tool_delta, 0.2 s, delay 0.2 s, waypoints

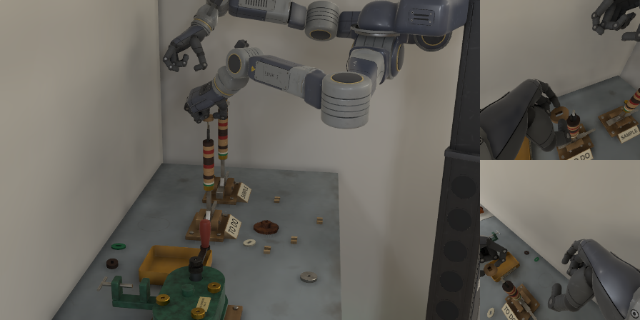R -139 386 1740, 14 87 -48, -96 0 -27, 24, tips 16 20 107, 17 74 107, 7 44 74, -10 40 66, -21 39 59. L -75 465 1574, 9 86 50, 98 0 -18, 13, tips 17 -27 107, 18 -65 108, 6 -45 63, -10 -42 56, -22 -42 51. Base. Camera 782, 0 34 94, 100 -1 0

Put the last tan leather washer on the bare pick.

R500500500500500500501t501500500i500500500m500500500r500500500l500500499 L508498505500500500487t500495498i501508497m500501501r500500500l500500500 B500501500
